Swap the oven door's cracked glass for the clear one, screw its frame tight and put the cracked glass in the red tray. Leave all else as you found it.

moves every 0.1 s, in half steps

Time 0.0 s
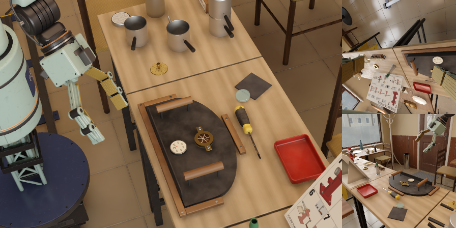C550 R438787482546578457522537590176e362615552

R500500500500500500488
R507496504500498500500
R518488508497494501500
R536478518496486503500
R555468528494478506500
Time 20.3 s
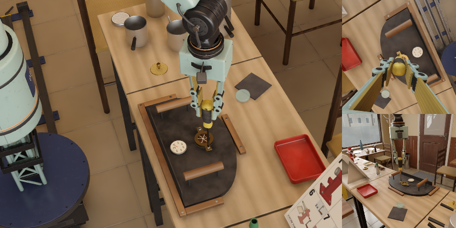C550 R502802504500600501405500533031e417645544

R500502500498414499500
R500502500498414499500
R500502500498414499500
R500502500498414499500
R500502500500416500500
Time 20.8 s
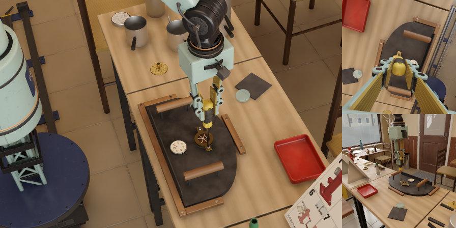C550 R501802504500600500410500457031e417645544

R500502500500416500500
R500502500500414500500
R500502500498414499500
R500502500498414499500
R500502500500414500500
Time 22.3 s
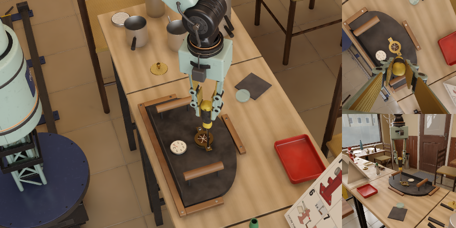C550 R501802504500600499596500471031e417645544

R500502500500416500500
R500502500500416500500
R500502500500416500500
R501496498502440501500
R500488500500474500500
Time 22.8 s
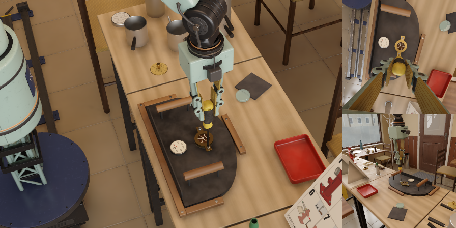C550 R501802504500600500592500540031e417645544

R500484500500518500500
R499490502500556500500
R500498500500578500500
R500500500500584500500
R500500500500582500500
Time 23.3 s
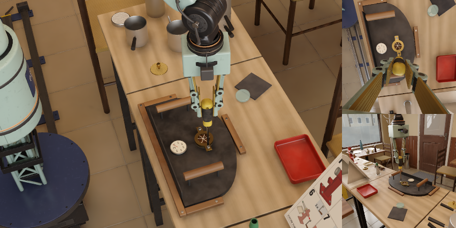C550 R501800504500600500600500494031e416644544

R500500500500582500500
R500500500500582500500
R500500500500582500500
R500500500500582500500
R499500502500584500500
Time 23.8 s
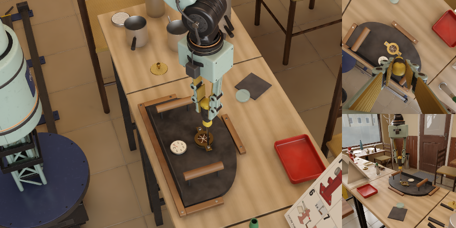C550 R501800504500600500575500433031e416644544

R499498502500584500500
R500498500500582500500
R500500500500582500500
R500500500500582500500
R500500500500582500500
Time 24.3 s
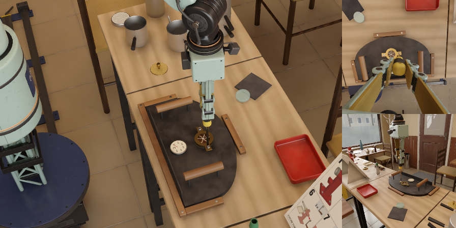C550 R501800504500600500501500400031e416644545

R500498500500584500500
R502500501500584500500
R502500501501582498500
R500500500501582498500
R500500500500582500500
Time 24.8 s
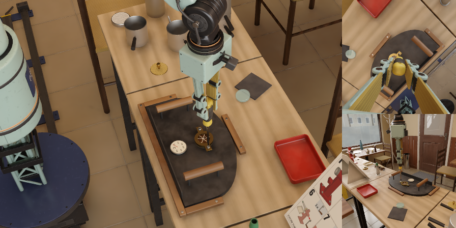C550 R501800504500600500432500427031e416644545

R500498500500584500500
R502500501500582500500
R500500500500582500500
R500500500500582500500
R500500500500584500500
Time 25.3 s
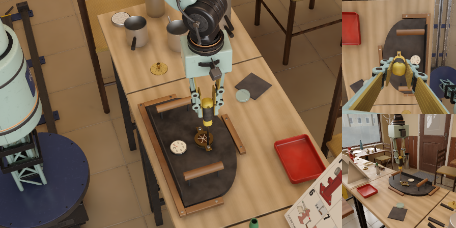C550 R501800504500600500400500493031e417644545

R500500500500584500500
R500502500500582500500
R500502500500582500500
R500500500501582498500
R501500498501584498500
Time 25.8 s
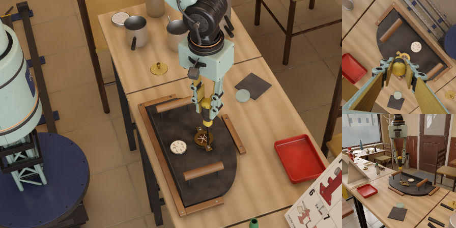C550 R502801504500600500423500564031e417644544

R501500498500584500500
R500500500500580500500
R500502500500554500500
R500500500500524500500
hold
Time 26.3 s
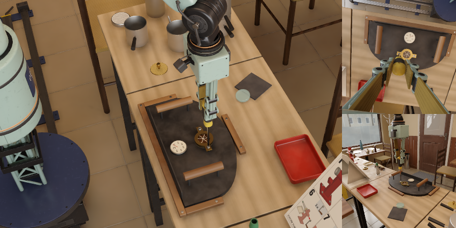C550 R502801504500600500468500595031e417644544

hold
R500506500
R500514500500494500500
R500512500500468500500
R499504502500436500500
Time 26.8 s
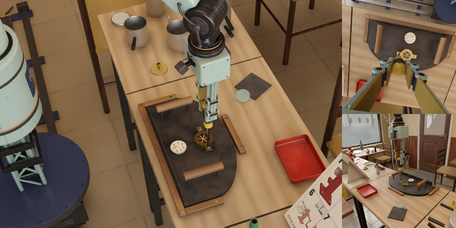C550 R502802504500600500460500592031e418645544

R499502502500418500500
R500502500500414500500
R500502500500414500500
R500502500500414500500
R499502502500416500500
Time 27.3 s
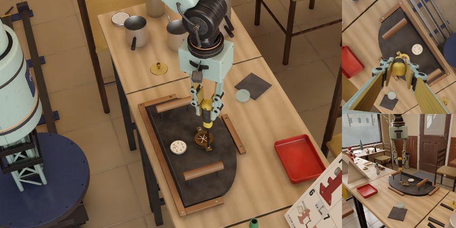C550 R502802504500600500408500539031e417645544

R500502500500416500500
R500502500500414500500
R500502500500414500500
R500502500500414500500
R500502500500414500500
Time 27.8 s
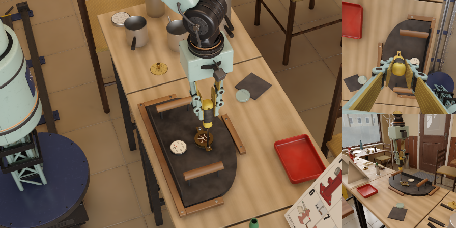C550 R501802504500600500406500465031e417645544

R500502500500414500500
R500502500500414500500
R499502502500414500500
R500502500500414500500
R500502500500414500500
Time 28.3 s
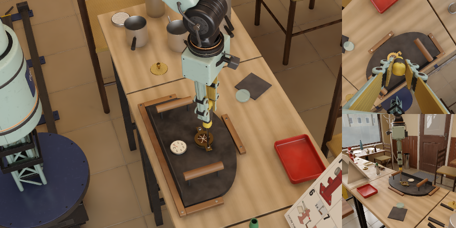C550 R501802504500600500451500413031e417645544

R500502500501414498500
R498502499501414498500
R498502499501414498500
R500502500500416500500
R500502500500416500500
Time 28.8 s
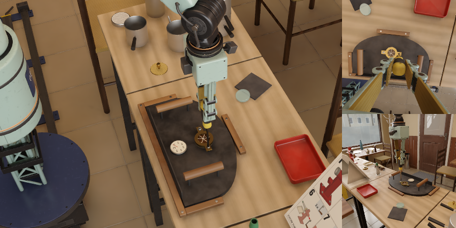C550 R501802504500600500534500406031e417645544

R500502500500416500500
R500502500500414500500
R500502500500414500500
R502502501500416500500
R500502500500416500500
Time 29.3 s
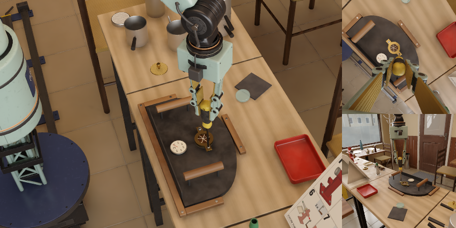C550 R501802504500600500590499456031e417645544

R502502501500414500500
R500502500500414500500
R501502498500416500500
R501502498502418501500
R500496500500440500500
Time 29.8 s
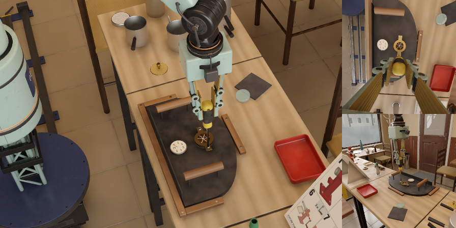C550 R501802504500600500597500524031e417645544

R500486500
R499484502500518500500
R500490500500556500500
R501500498502578501500
R500500500500582500500
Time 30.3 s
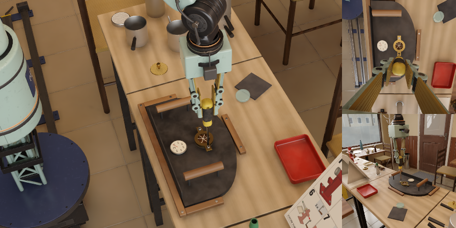C550 R501800504500600500600500510031e416644544

R500500500500582500500
R499500502500582500500
R500498500500582500500
R500500500500582500500
R500500500500582500500
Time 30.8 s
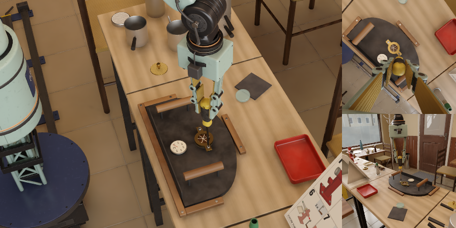C550 R501800504500600500579500439031e416644544

R499500502500582500500
R499498502500584500500
R500498500500584500500
R502500501500582500500
R502500501500582500500
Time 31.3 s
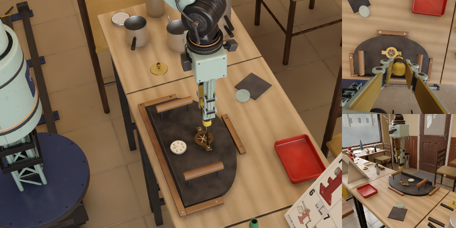C550 R501800504500600500516500401031e416644545

R500500500500582500500
R500500500500582500500
R500500500500582500500
R502500501500584500500
R500498500500584500500
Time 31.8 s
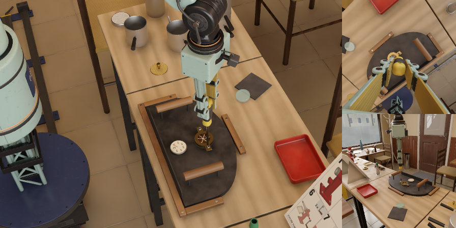C550 R501800504500600500444500417031e416644545

R500500500501582498500
R500500500501582498500
R500500500500582500500
R502498501500584500500
R502500501500584500500
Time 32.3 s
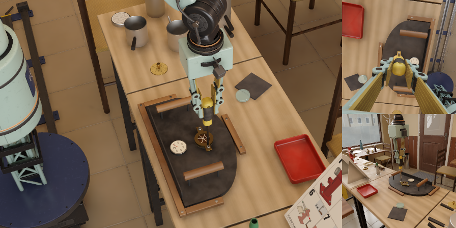C550 R501800504500600500402500479031e416644545

R500500500500582500500
R501502498500582500500
R501500498500582500500
R500500500500582500500
R500502500500584500500
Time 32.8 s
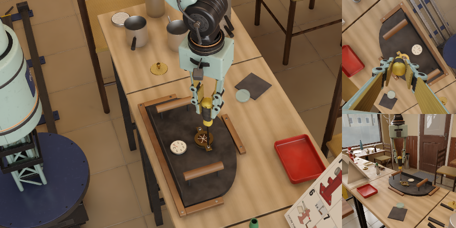C550 R502800504500600500414500551031e417644545

R500502500500584500500
R500502500500582500500
R498500499500580500500
R499500497501556498500
hold
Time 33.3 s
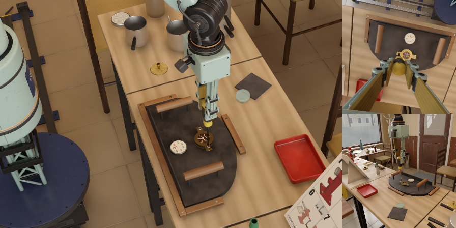C550 R502801504500600500467500594031e417644544

R500500500500504500500
hold
hold
R500506500
R500512500500496500500
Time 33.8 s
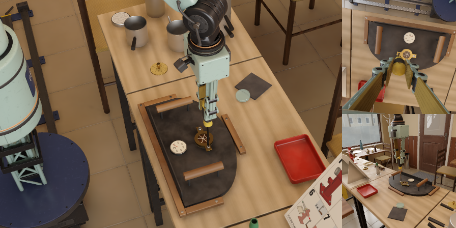C550 R502801504500600500468500595031e417645544

R500510500500468500500
R500502500500436500500
R500502500500418500500
R502502501500416500500
R501502503500416500500
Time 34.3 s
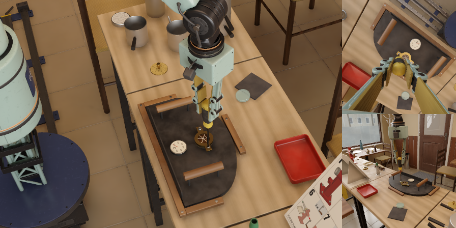C550 R502802504500600500425500566031e417645544

R499502502500414500500
R499502502500414500500
R500502500500414500500
R500502500500416500500
R500502500500416500500
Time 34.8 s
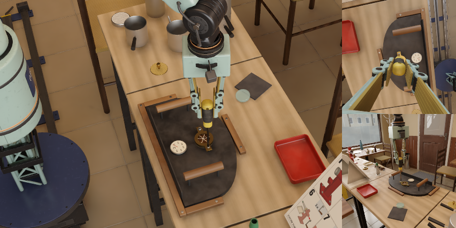C550 R502802504500600500400500494031e417645544

R500502500500414500500
R500502500500414500500
R500502500500416500500
R500502500500416500500
R500502500500414500500
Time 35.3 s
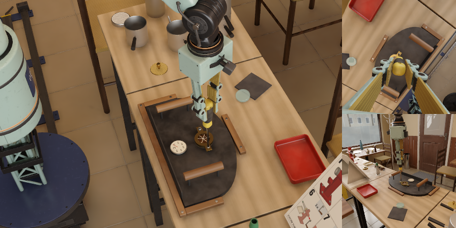C550 R501802504500600500427500432031e417645544

R500502500500414500500
R500502500500416500500
R500502500500416500500
R500502500500416500500
R500502500500414500500
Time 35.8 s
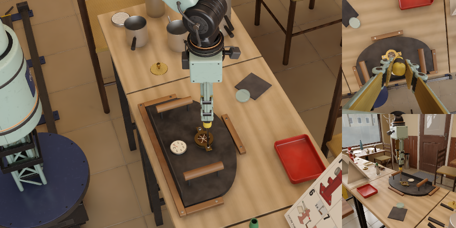C550 R501802504500600500503500400031e417645544

R500502500500416500500
R500502500502416501500
R500502500500416500500
R498502499500416500500
R500502500500414500500
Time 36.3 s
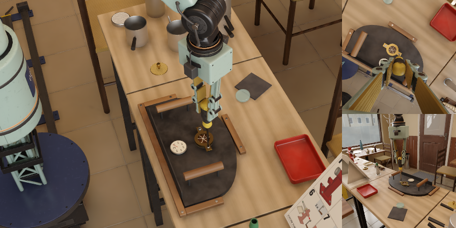C550 R501802504500600499572499431031e417644544

R501502498502414501500
R501502498500416500500
R500502500500416500500
R500502500500416500500
R500502500500414500500
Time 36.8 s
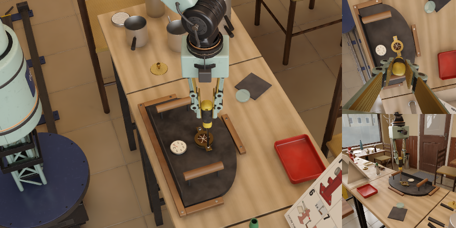C550 R501802504500600500600500501031e417645544

R500502500500416500500
R500496500500440500500
R502486501
R502484501500520500500
R500490500500556500500
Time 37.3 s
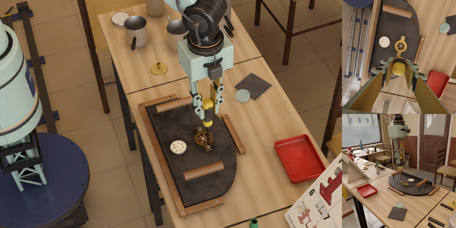C550 R501800504500600500591500541031e416644544

R500500500500578500500
R500500500500582500500
R500500500500582500500
R500500500500582500500
R500500500500582500500
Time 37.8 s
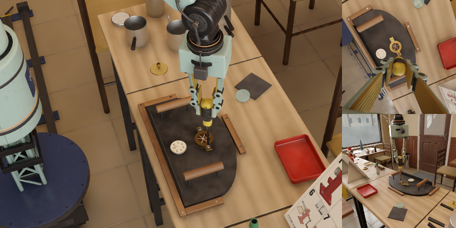C550 R501800504500600500596500472031e416644544

R499498502500582500500
R499498502500582500500
R500500500500582500500
R500500500500582500500
R500500500500582500500
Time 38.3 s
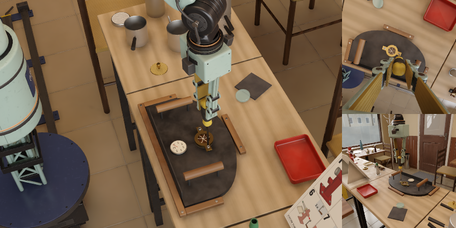C550 R501800504500600500551500414031e416644545

R499498502500582500500
R500500500500584500500
R502500501500584500500
R502500501500584500500
R500498500500582500500
